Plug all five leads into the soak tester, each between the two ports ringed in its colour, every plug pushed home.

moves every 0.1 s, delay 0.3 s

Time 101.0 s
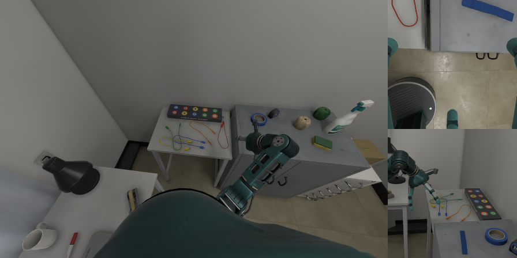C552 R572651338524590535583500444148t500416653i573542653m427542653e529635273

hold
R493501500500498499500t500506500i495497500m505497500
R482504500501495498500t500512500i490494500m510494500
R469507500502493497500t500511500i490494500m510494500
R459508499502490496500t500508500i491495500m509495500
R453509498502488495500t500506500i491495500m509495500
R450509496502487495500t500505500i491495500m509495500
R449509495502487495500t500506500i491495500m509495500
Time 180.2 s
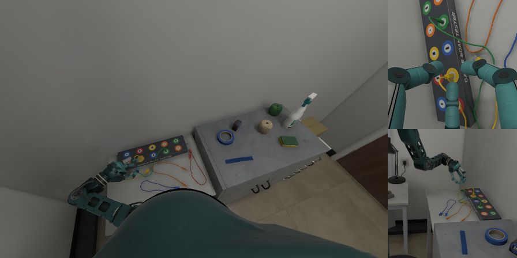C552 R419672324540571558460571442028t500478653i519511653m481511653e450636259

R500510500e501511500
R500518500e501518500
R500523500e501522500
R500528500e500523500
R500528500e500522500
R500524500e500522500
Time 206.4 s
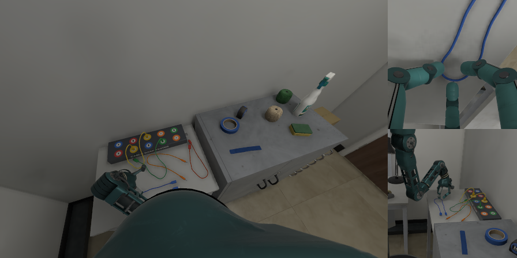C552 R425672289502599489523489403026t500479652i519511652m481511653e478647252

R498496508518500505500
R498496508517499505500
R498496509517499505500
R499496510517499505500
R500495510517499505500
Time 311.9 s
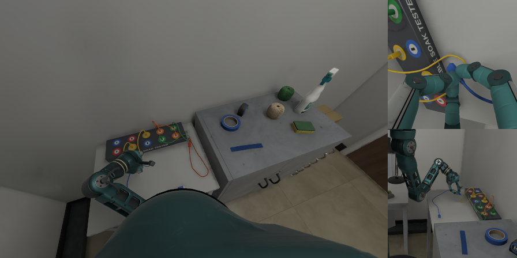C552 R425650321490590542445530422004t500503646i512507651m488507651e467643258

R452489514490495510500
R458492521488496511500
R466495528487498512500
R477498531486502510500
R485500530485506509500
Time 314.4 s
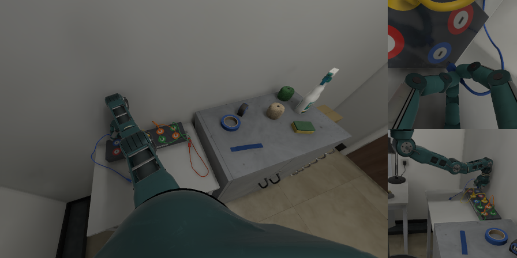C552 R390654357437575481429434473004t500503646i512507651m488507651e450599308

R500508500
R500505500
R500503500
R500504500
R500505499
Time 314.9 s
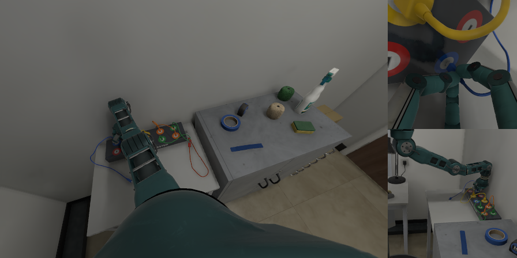C552 R390659357437575482429434476004t500503646i512507651m488507651e450600308

R500507499
R500509498500500499500
R499511497m520488487
R499512497
R499514496
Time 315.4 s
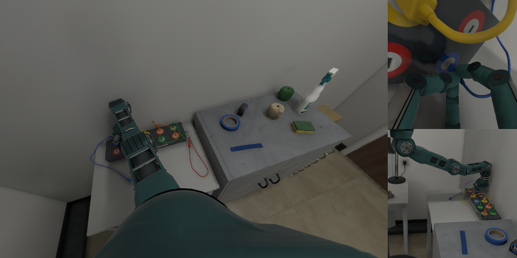C552 R389659357436575483429434476004t500503646i512507651m488507651e450600309

hold
hold
R500508498
R500503500
R500501500
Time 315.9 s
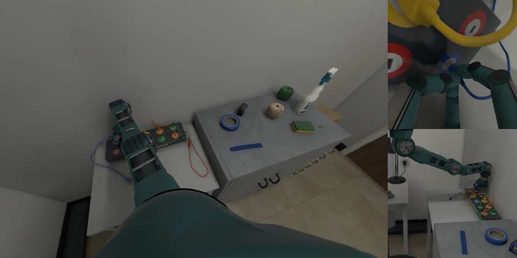C552 R389660358436575483429433476004t500503645i512507651m488507651e449600309

R500499499
R499499500
R498499501
hold
hold
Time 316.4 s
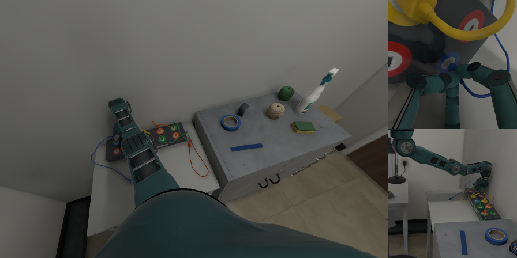C552 R390659357437576482428434476004t500503646i512507651m488507651e450599308

hold
R500499501
R500498501
hold
R500499501
R500502500
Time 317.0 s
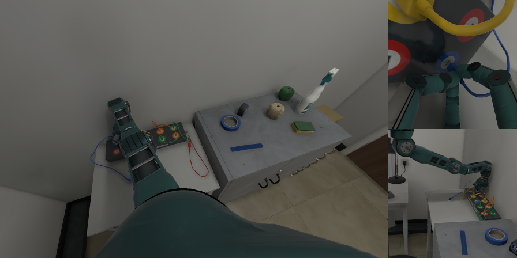C552 R390659357437576482428435476004t500503646i512507651m488507651e450598309

hold
R500502500
R500503500
hold
hold
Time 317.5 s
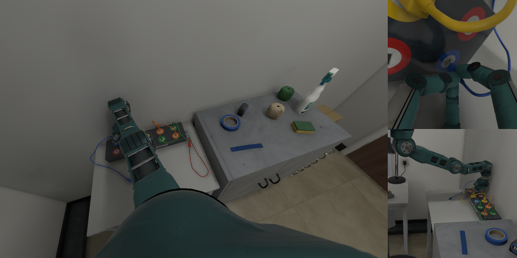C552 R389659358437576482428435476004t500503646i512507651m488507651e450598309

hold
R500500499m520489487
R500499498
hold
hold
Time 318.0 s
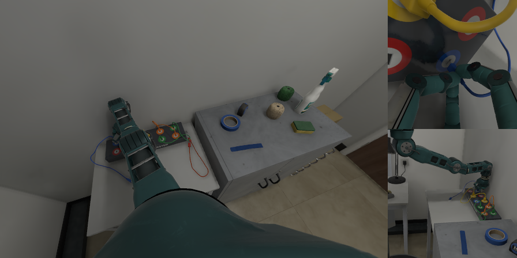C552 R389659358437575482428434476004t500503646i512507651m488507651e450598309

R500500499
R500502499
R500503499
R500504499
hold
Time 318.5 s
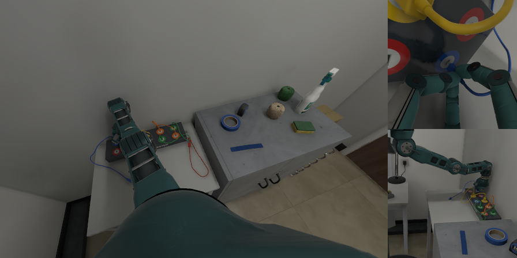C552 R389659357437576482428435476004t500503646i512507651m488507651e450599308

hold
R500502499
R501502498
hold
R501502498
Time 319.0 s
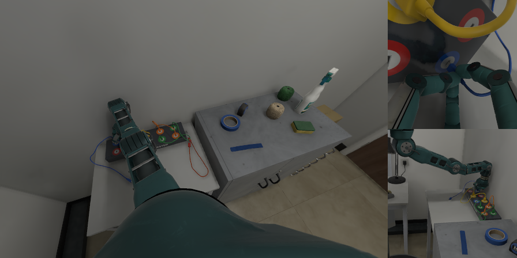C552 R389659357437575482429434476004t500503646i512507651m488507651e450599309

R500503498
R500504499
R500505499
R500506499
Ri481489488
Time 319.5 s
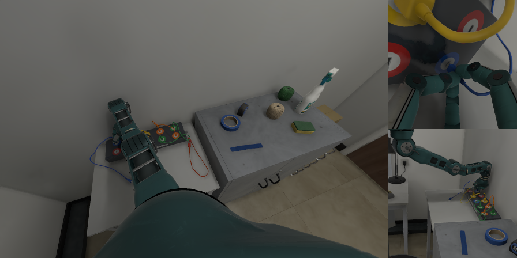C552 R389659357437575482429434476004t500503645i512507651m488507651e450600308

hold
hold
R500504500
R499502500
R499501500
R499501500
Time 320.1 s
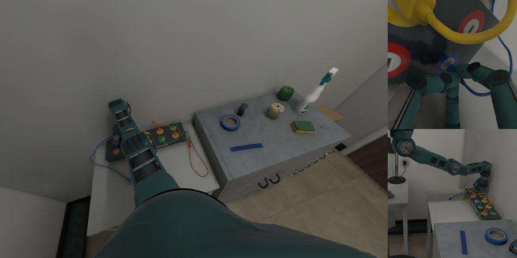C552 R389659357436575482429434476004t500503645i512507651m488507651e450600309

hold
R500501500
hold
hold
R500500500
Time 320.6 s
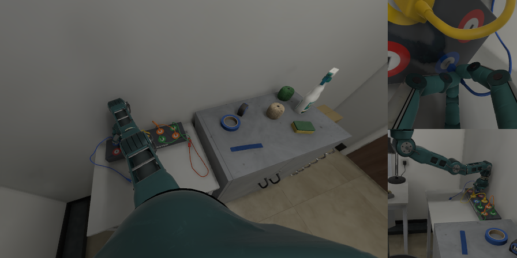C552 R389659357437575482428434476004t500503646i512507651m488507651e450599308

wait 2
R500500499
R500500498
R500500498
R501501498
R501502498
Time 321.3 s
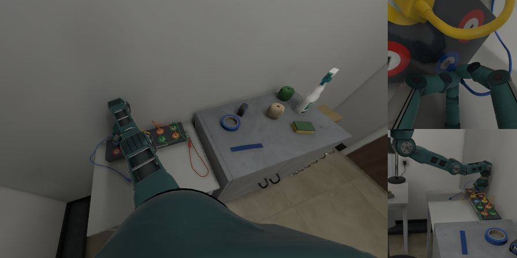C552 R390659357437576482428435476004t500503646i512507651m488507651e450600308

R500503499
R500504500
R500505500
Ri481489487
hold
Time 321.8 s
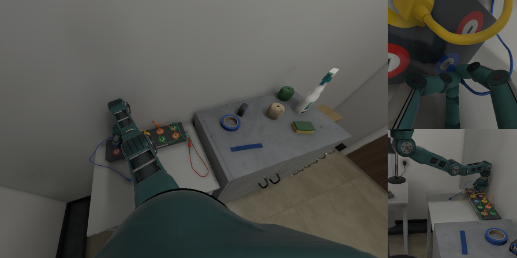C552 R390659357437575482428434476004t500503645i512507651m488507651e450600308

hold
R500506499
R500507498
R500509498
R500510498
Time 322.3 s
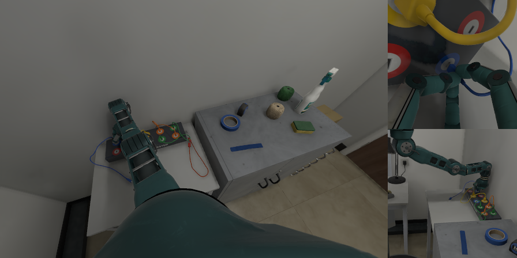C552 R389659357437575482429434476004t500504645i512507651m488507651e450600308

R500510498i480489487
R500511498i480489487
hold
Ri480489487
hold
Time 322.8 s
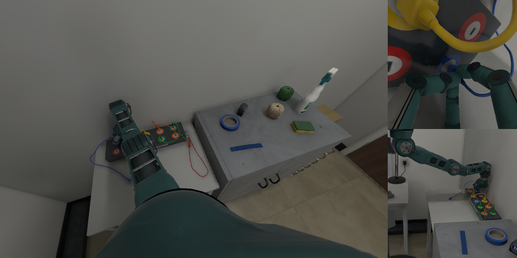C552 R389660357436575483429434476004t500504645i512507651m488507651e450601308

hold
R500505498t500501499i490494494m510494494
R500503499t500500499i499500500m501500500
R500501499t500499500i501500500m499500500
R500499500t500498500i501501500
Rt500497501i501501500m499501500
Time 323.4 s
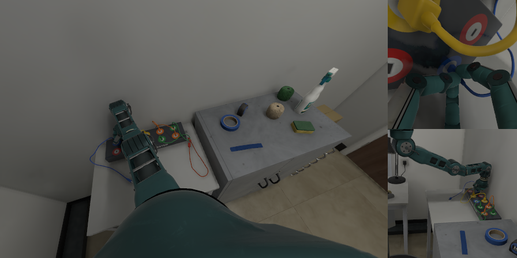C552 R390661357436575483429434476005t500503645i512507651m487507651e450601308

R500499500t500497501i502501500m499501500
R501497500t500485504i507504500m493504500
R502495501t500482505m492505500
R505491502t500484505i504502501m495503501
R507487502t500491503i500500501m499500501
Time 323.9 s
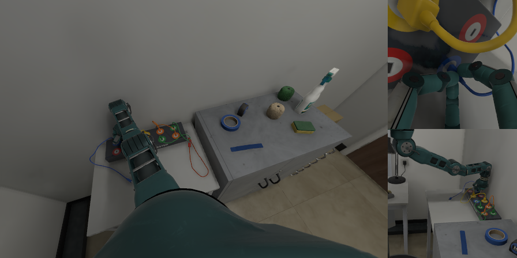C552 R390660356437576482428435476007t500499646i515509652m485509652e450601308

R508485502m503499501
R507485502t500498501
R505491501t500498501m502499500
hold
R500500500
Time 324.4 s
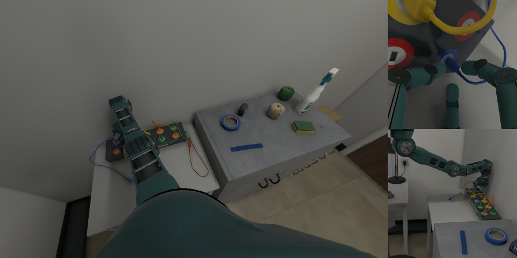C552 R393653357437576482428435476026t500480652i519511652m481511653e452603308

hold
hold
R500495500e500495500
R500488500e500488500
R500482500e500483500
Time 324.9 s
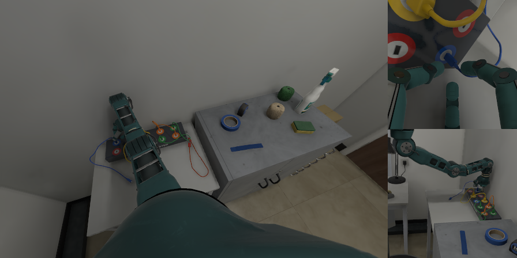C552 R394653358437576482428435476027t500478653i519511652m481511653e453603308

R500484500e500483500
R500491500e500489500
hold
R500500500
hold
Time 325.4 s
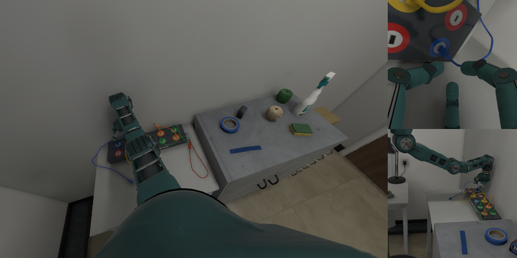C552 R394652358437576482428435476027t500478653i519511652m481511653e453602308

hold
R497499493500496499500
R493498485500491498500
R490498478501487496500
R489498475501484495500
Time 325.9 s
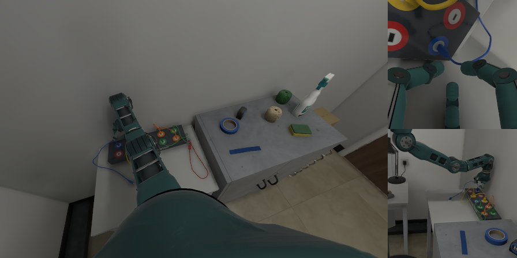C552 R394652357437576482428435476027t500478653i519511652m481511653e452603308

R489498473501483495500
R490497472500482495500
R492497471500482495500
R493497472500482495500
R494497472500482494500
